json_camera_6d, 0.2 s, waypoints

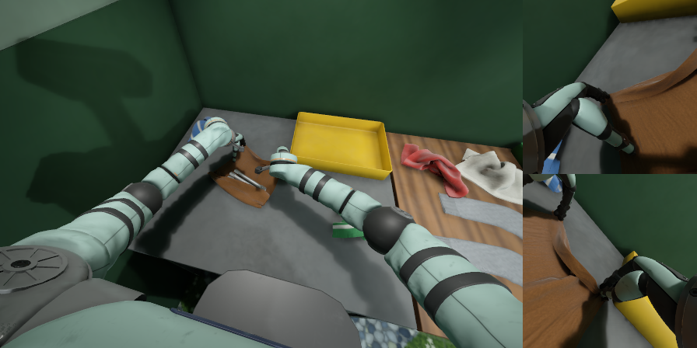R 75 -48 744, 6 37 93, 15 -92 36, 0, tips 12 36 104, 18 43 106, 3 40 104. L -93 -93 791, 1 62 79, -31 75 -58, 81, tips 12 10 103, 18 -89 104, 3 -90 105. Base. Head 14 49. Camera 1381, -2 -58 -81
{"right": {"position": [0.075, -0.048, 0.744], "rotation": [-0.987, -0.114, 0.112, 0.147, -0.921, 0.360], "gripper": 0.000, "thumb": [0.012, 0.036, 0.104], "index": [0.018, 0.043, 0.106], "middle": [0.003, 0.040, 0.104]}, "left": {"position": [-0.093, -0.093, 0.791], "rotation": [0.949, 0.241, -0.202, -0.314, 0.750, -0.583], "gripper": 0.081, "thumb": [0.012, 0.010, 0.103], "index": [0.018, -0.089, 0.104], "middle": [0.003, -0.090, 0.105]}, "base": [0.000, 0.000, 0.000], "head": [0.250, 0.848]}

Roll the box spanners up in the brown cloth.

{"right": {"position": [0.075, -0.048, 0.745], "rotation": [-0.987, -0.114, 0.112, 0.147, -0.921, 0.360], "gripper": 0.000, "thumb": [0.017, 0.069, 0.084], "index": [0.015, 0.019, 0.093], "middle": [0.005, 0.031, 0.099]}, "left": {"position": [-0.092, -0.093, 0.794], "rotation": [0.949, 0.241, -0.203, -0.315, 0.745, -0.588], "gripper": 0.081, "thumb": [0.013, 0.010, 0.104], "index": [0.018, -0.090, 0.104], "middle": [0.004, -0.091, 0.105]}, "base": [0.000, 0.000, 0.000], "head": [0.248, 0.848]}
